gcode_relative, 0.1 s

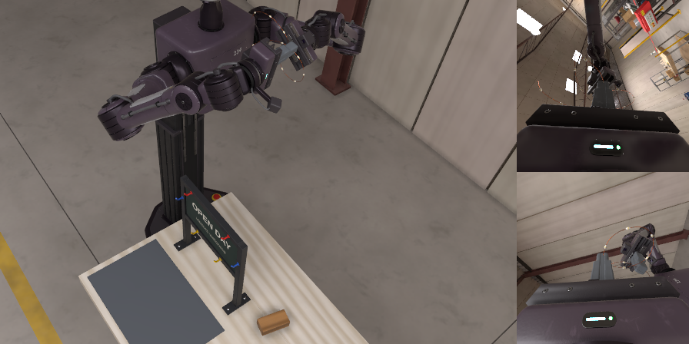R 492 -185 821, 0 100 0, -19 0 -98, 0. L 437 -157 749, 14 -98 17, 77 0 -63, 0. Camera 1046 -976 1516, -39 52 -76, 73 67 8

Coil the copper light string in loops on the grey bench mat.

T1 G91 G1 X0.7 Y-0.3 Z0.1 A-0.4 B1.2 C-0.1 S0.0
T2 G91 G1 X6.4 Y0.4 Z7.9 A0.2 B-9.8 C0.0 S0.1
